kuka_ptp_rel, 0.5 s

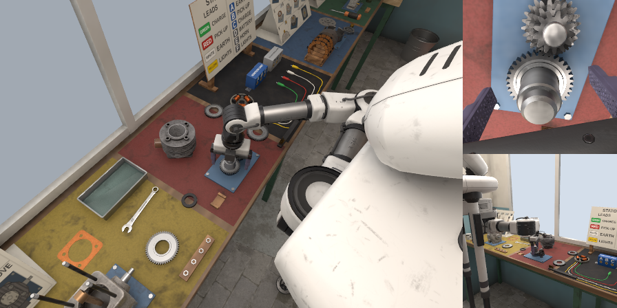R joints 87 96 -94 137 -89 82 -74, 551 -105 50, 1 0 -100, -83 -56 -1, 104. Torso joints 623. Base. Camera 234 284 808, 37 -45 -81, -73 -68 5

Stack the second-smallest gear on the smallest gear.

PTP_REL {A1 -0.02, A2 2.65, A3 8.08, A4 -9.71, A5 8.19, A6 5.12, A7 -4.15}
SET_torso({t1 1.6})
